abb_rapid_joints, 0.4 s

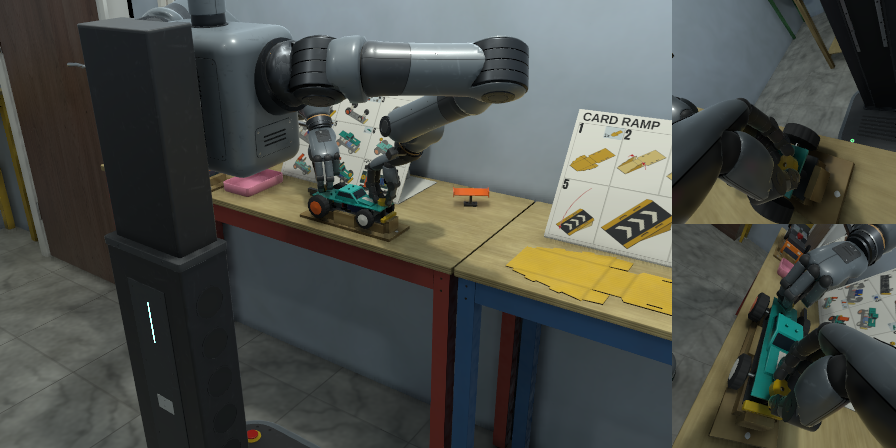R joints 62 80 -91 132 79 -26 -14, 418 -120 83, 0 2 -100, 23 97 2, 14, tips 17 31 123, 25 63 124, 6 61 124, -13 42 57. L joints 94 51 -128 98 -20 43 60, 414 60 83, 0 -3 -100, 62 79 -2, 14, tips 18 -33 123, 25 -64 124, 6 -63 124, -14 -43 56. Torso joints 694. Base. Camera -785 -938 673, 71 57 -41, 61 -79 -4
T_ROB_R: MoveAbsJ [61.6,80.4,-91.2,132.2,78.7,-25.6,-14.3], vmax, fine, tool0;
T_ROB_R: g_MoveTo 14.5;
T_ROB_R: Set_thumb [16.6,31.3,122.6];
T_ROB_R: Set_index [25.0,63.4,124.1];
T_ROB_R: Set_middle [5.6,61.2,123.8];
T_ROB_R: Set_ring [-13.5,42.1,56.9];
T_ROB_L: MoveAbsJ [94.3,51.3,-128.0,98.3,-20.3,43.0,60.5], vmax, fine, tool0;
T_ROB_L: g_MoveTo 14.2;
T_ROB_L: Set_thumb [17.6,-32.8,123.0];
T_ROB_L: Set_index [25.0,-63.7,124.1];
T_ROB_L: Set_middle [5.6,-63.2,124.1];
T_ROB_L: Set_ring [-13.5,-42.6,56.5];
Set_torso [694.5];
Set_base [0.0,0.0,0.0];

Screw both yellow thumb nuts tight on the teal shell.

T_ROB_R: MoveAbsJ [37.3,79.9,-76.6,137.0,27.7,-34.7,42.7], vmax, fine, tool0;
T_ROB_R: g_MoveTo 0.1;
T_ROB_R: Set_thumb [19.5,54.7,113.4];
T_ROB_R: Set_index [24.0,51.6,119.9];
T_ROB_R: Set_middle [5.6,51.2,119.8];
T_ROB_R: Set_ring [-13.5,43.1,55.9];
T_ROB_L: MoveAbsJ [95.4,41.3,-126.0,87.4,-27.7,61.5,46.8], vmax, fine, tool0;
T_ROB_L: g_MoveTo 0.0;
T_ROB_L: Set_thumb [18.6,-51.6,116.3];
T_ROB_L: Set_index [24.0,-54.7,121.1];
T_ROB_L: Set_middle [5.6,-53.2,120.1];
T_ROB_L: Set_ring [-13.4,-42.7,56.4];
